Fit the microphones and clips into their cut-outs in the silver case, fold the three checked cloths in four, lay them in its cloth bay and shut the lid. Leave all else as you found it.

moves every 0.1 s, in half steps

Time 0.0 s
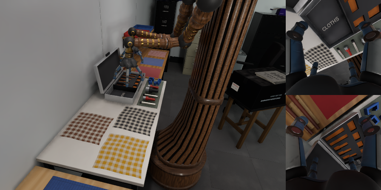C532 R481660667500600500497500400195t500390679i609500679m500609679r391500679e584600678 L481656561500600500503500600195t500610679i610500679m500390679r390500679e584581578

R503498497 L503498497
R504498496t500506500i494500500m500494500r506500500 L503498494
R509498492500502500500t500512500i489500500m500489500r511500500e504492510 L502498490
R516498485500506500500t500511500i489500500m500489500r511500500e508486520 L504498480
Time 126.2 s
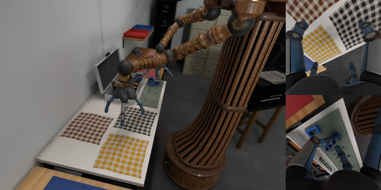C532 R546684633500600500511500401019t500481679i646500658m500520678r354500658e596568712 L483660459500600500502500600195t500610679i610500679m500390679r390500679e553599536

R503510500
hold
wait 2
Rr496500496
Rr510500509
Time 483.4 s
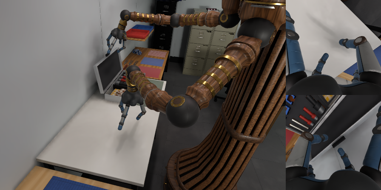C532 R447614613467594506408466519055t500462679i646500658m500537679r354500658e572554632 L494667459500600499592500462059t500540679i644500660m500461679r354500658e540585364

L503500494
hold
hold
hold
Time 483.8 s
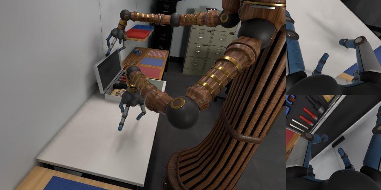C532 R447614613467594507408466518055t500462679i646500658m500537679r354500658e572554633 L494667458500600500592500461059t500540679i644500660m500461679r354500658e541586365

hold
hold
hold
hold
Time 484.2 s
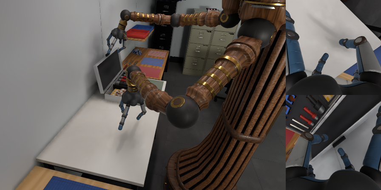C532 R447614613467594506408466519055t500462679i646500658m500537679r354500658e573554633 L495667459500600500592500461059t500540679i644500660m500461679r354500658e541586365

hold
R499498499t500504500m500497500
R493500501t500505500m500496500
R486502505t500505500m500496500
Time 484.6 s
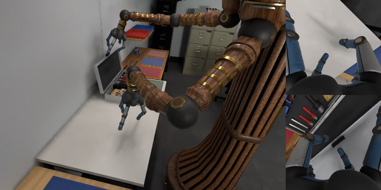C532 R445614613467594506408466518049t500466679i646500658m500535679r354500658e572554632 L495667458500600500592500461059t500540679i644500660m500461679r354500658e541586365

R480504505t500505500m500496500
R474504508t500501500m500499500
R469506507t500505498i498500502m500493498r502500501
R467506509t500501500i501500500m500498500r500499500
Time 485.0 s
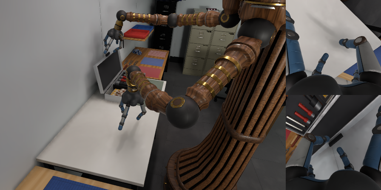C532 R440616615467594506408466519043t500469679i645500658m500532678r355500658e567554628 L495667459500600500592500461059t500540679i644500660m500461679r354500658e541586365

R469508507t500504499i500500501m500496499r501500500
R474514508501502501500t500508497i495500504m500490496r506500505
R481524506t500501500i499500500m500499500r499500500
R491532503t500496502i502500498m500503502e484508480
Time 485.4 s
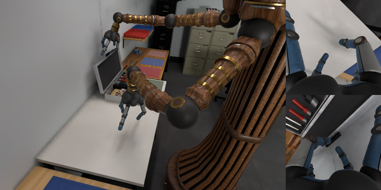C532 R433621617467594506408467519031t500475677i643500660m500525677r357500660e561554623 L495667458500600500592500461059t500540679i644500660m500461679r354500658e541586365

R503534500r496500497
R507530499t500497501
R507526499
R506518500
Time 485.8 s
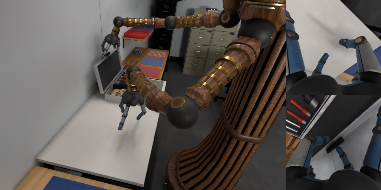C532 R433628617467594507408466519040t500470679i646500657m500530679r354500657e561557622 L495667458500600500592500461059t500540679i644500660m500461679r354500658e541586365

R506510500
hold
hold
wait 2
Rt500503500m500497500
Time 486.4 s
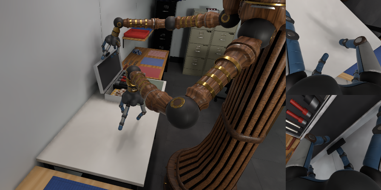C532 R434629617467594507408466519040t500470679i646500657m500530679r354500657e562558622 L495667458500600500592500461059t500540679i644500660m500461679r354500658e541586365

Rt500505500m500495500
Rt500505500m500495500
Rt500503499i499500501m500495498
Rt500508496i495500505m500488494r503500503
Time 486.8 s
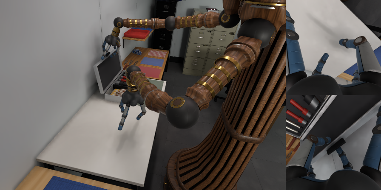C532 R434629617467594507408466519028t500476678i646500658m500524678r354500658e562558622 L495667458500600500592500461059t500540679i644500660m500461679r354500658e541586365

Rt500502499i500500501m500497499r501500500
Rt500504499i496500503m500494498r502500502
R507498499t500506497i495500504m500490495r506500505
R510496499t500506497i491500507m500490495r508500506
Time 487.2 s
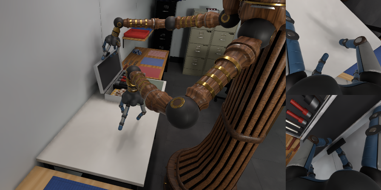C532 R434629617467594507408466519020t500480677i637500665m500520677r358500661e562559622 L495667458500600500592500461059t500540679i644500660m500461679r354500658e541586365

R517494498500502503500t500504498i494500505m500493496r508500506
R523492495t500502500i496500503m500495498r508500506
R530492494t500501500i498500501m500496499r508500505
R533492494501498501500t500501500i499500500m500497499r508500505
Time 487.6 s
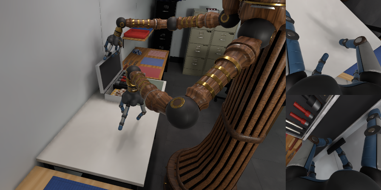C532 R439628616465594507409465520020t500480677i630500670m500520677r369500669e566560626 L495667458500600500592500461059t500540679i644500660m500461679r354500658e541586365

R534492493i501500499m499498499r507500504
R534492493500500503500t500499500i500500499m499499499e522504518
R534494493t500499501m499500500r498500499e522500518
R534494493t500498501i502500498r494500496
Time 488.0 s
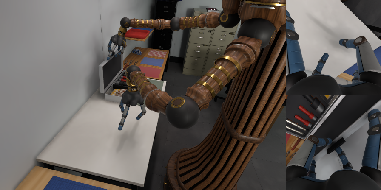C532 R446627615464593508409463519022t500479678i630500669m500521677r372500671e573561632 L495667459500600500592500461059t500540679i644500660m500461679r354500658e541586365

R534496493500500503500t500497502i514500489m500503502r482500487
R534498493t500497501i513500490m500504502
R529498493500500503500r488500491
Ri505500497r495500496
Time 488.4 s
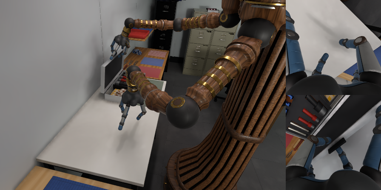C532 R452626613461592508410460519030t500476679i643500660m500526680r355500658e580563636 L495667459500600500592500461059t500540679i644500660m500461679r354500658e541586365

Rm501500499
R501498499500500500500i502500499m501499499
R506498497
R511500498501500501500m500498500
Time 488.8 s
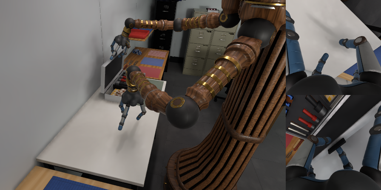C532 R452626613461592508410460519030t500476679i646500658m500526679r354500658e580563636 L494667459500600500592500461059t500540679i644500660m500461679r354500658e541586365

R519500496501500504500m500498499
R526500495
R531502493500500506500m500497499
R536502491501500507500
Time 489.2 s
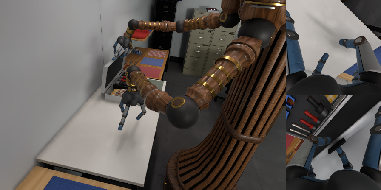C532 R457627612458590509412457519029t500476679i646500658m500524679r354500658e586566639 L495667459500600500592500461059t500540679i644500660m500461679r354500658e541586365

R539504491503500509500
R539506491501500507500e536518513
R539508491501498507500m499498499e534512512
R539508491501498507500
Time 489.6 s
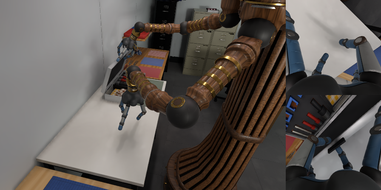C532 R464628611453588510414452518028t500476679i646500658m500524679r354500658e595570642 L495667459500600500592500461059t500540679i644500660m500461679r354500658e541586365

R539510491501500507500
R539512491501500507500
R537512493501500507500m500501500
R536514491501500507500
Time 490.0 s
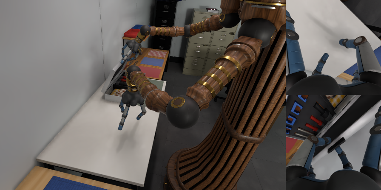C532 R473631609447584511418446517027t500476679i646500658m499523678r354500658e605576644 L495667459500600500592500461059t500540679i644500660m500461679r354500658e541586365

R536516491501500507500
R536518491501500507500e534522501
R534518490503500509500e535522500
R533520491503500509500m501501501e535526497
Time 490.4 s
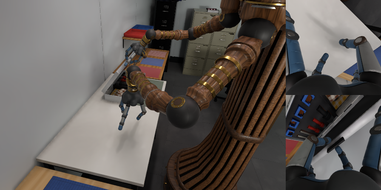C532 R480635607442580512421441516027t500476679i646500658m499523678r354500658e614581644 L495667459500600500592500461059t500540679i644500660m500461679r354500658e541586365

R531522493501500507500
R531524493501500507500
R530526494501500507500m501503502
R529528493501500507500
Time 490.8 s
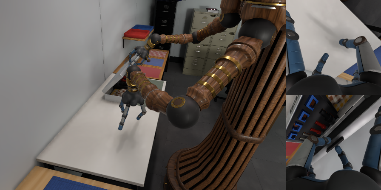C532 R487640606437576513425435516025t500476679i646500658m500521677r354500658e624588643 L495667459500600500592500461059t500540679i644500660m500461679r354500658e541586365

R524526494501500504500
R519524496501500504500m501506503
R513520496
R509516497500500500500m501508504
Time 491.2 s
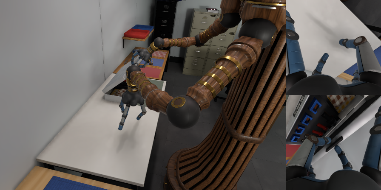C532 R491644605434574514427433515023t500476679i646500658m499519677r354500658e631593641 L495667459500600500592500461059t500540679i644500660m500461679r354500658e540586365

R503510500500500500500m502509505
Rm502510505
Rm502511506
Rm502512506
Rm502513506
R496500501m502514506
R496494501m502515507
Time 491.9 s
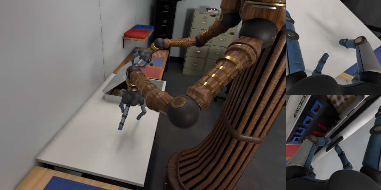C532 R492644605434574514428433515024t500476679i646500658m500520677r354500658e632594640 L495667459500600500592500461059t500540679i644500660m500461679r354500658e540586365

R494490500500500497500m501515507
R490490501m501514506e477484508
R487496501
R490504501
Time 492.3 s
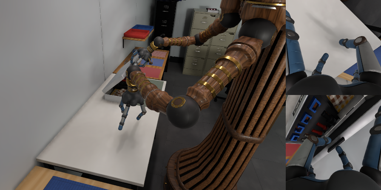C532 R490642605434574514427433515030t500476679i646500658m500526680r354500658e630592641 L495667459500600500592500461059t500540679i644500660m500461679r354500658e540586365

R494510500m502510503
R497514500m502509503
R500520500
R504524499500500500500m502508504
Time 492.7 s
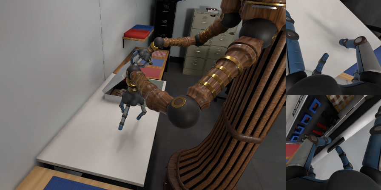C532 R491643605434574514428432515029t500476679i646500658m500525678r354500658e631593641 L495667458500600500592500461059t500540679i644500660m500461679r354500658e540586365

R507526499
R510526499500500500500m502510505
R511530498501500501500
R511532498500500503500m502512506
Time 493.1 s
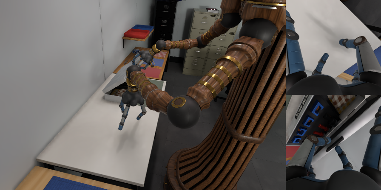C532 R494647605432572515430430515025t500476679i646500658m500521677r354500658e636597639 L495667458500600500592500461059t500540679i644500660m500461679r354500658e540586365

R511532498500500503500m502514507
R511532498501500501500m502516508
R509532497501500501500m502517508
R507530499500500503500m502519509
